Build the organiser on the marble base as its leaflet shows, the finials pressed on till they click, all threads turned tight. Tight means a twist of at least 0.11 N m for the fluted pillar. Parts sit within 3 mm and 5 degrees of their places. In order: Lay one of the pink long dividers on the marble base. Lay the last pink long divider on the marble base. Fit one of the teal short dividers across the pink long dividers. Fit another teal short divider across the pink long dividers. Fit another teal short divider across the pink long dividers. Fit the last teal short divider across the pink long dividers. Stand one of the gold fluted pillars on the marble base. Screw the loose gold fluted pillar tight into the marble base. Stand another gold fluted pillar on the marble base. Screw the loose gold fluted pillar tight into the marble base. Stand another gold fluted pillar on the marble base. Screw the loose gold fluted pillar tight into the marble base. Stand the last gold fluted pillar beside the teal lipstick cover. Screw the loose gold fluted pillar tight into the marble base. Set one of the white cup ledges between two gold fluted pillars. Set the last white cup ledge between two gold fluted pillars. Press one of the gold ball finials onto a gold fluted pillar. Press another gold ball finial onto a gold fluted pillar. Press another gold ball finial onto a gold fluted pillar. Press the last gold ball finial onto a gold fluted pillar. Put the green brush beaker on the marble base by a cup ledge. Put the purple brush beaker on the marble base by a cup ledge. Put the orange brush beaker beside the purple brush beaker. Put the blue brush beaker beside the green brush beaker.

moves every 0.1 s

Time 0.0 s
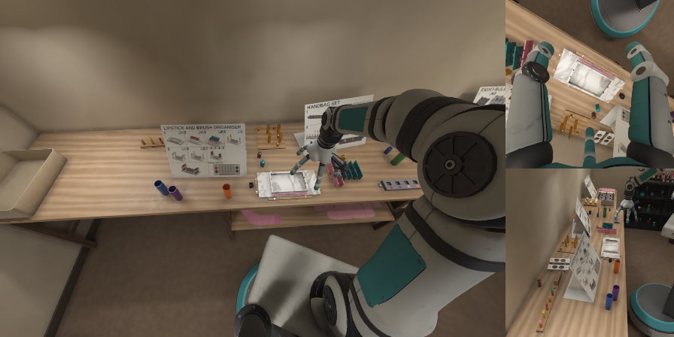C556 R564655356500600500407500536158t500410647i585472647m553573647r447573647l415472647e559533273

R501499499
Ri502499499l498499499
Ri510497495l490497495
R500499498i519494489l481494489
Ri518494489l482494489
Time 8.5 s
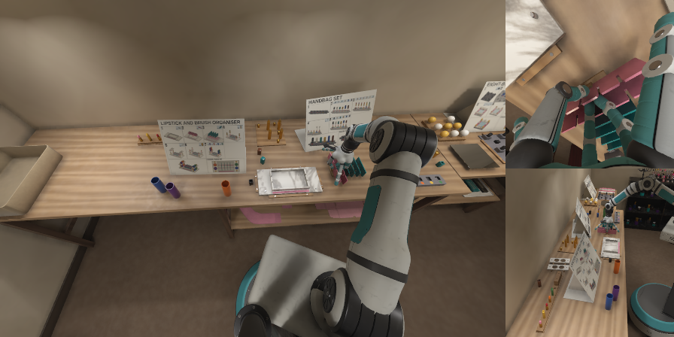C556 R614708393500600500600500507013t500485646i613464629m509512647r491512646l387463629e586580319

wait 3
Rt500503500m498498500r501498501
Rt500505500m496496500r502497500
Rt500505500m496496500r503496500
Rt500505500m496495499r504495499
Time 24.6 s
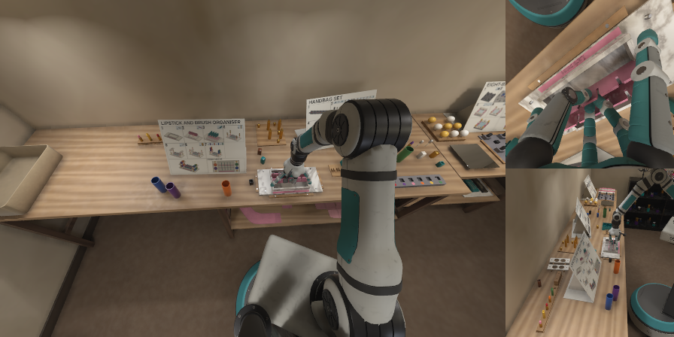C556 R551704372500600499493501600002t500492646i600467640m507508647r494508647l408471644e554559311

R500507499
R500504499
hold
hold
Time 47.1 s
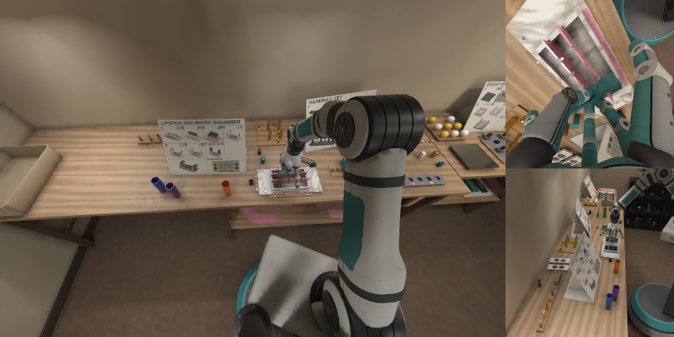C556 R545690376500600500400500493002t500492646i589471645m506508646r494508647l401468640e552554306

hold
hold
hold
R501505499498500501500
R502510499496500503500
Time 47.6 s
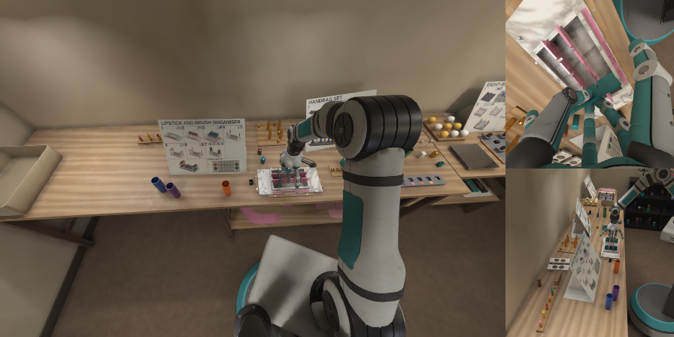C556 R546692376499600497400499493002t500492646i589471645m506508646r494508647l401468640e552554307

R502512500
R501511499499500501500
R500511498
R500511499
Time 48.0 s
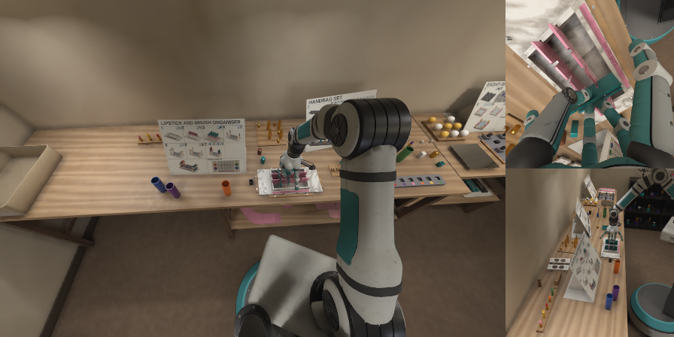C556 R546698376497600495400497493002t500492646i589471645m506508646r494508647l401468640e552558311

R501512499
R501512499
R501511498
R500510498
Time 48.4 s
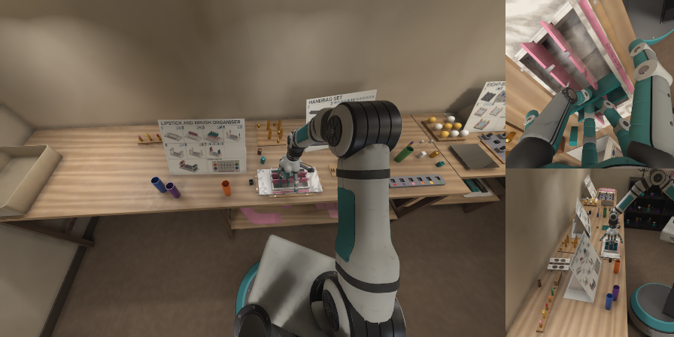C556 R546703376497600495400497493002t500492646i589471645m506508646r494508647l401468640e552561313

R500506499
hold
hold
Rt500504498m498497498r503496497
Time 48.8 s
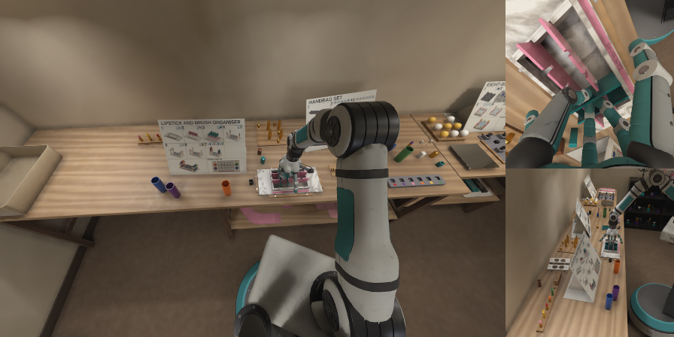C556 R546704376497600496400497493002t500492647i589471645m506508646r494507647l401468640e552562314

R500500499t500501500m500499500r500500499
Rt500499500m500501500r500501500
Rm501501500r499501500
Rt500499499r499501500
Rm501502500r498502500
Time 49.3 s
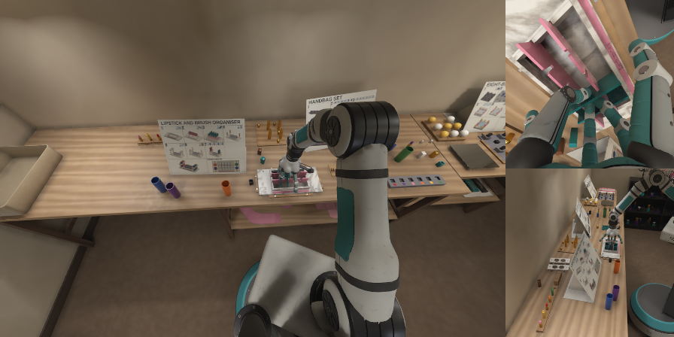C556 R546704376497600496400497493004t500490647i589471645m507508646r494508646l401468640e552562314

Rt500495499i502499499m504505500r496505500l499500499
R501498499t500494500i511496494m504507501r495506501l493498495
R501490499t500496500i516495491m505508501r495507501l490497492
R500482499i515495490m505507502r494506502
